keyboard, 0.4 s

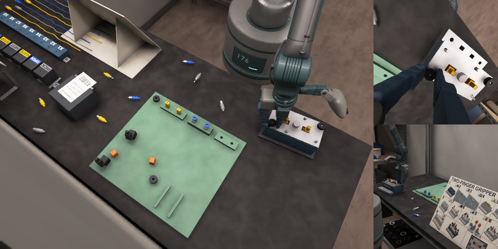R 278 726 411, 13 99 -2, 98 -13 -16, 24. Base. Camera 810, -1 87 49, 100 1 0

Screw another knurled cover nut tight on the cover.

> a3 s5 e26 x23
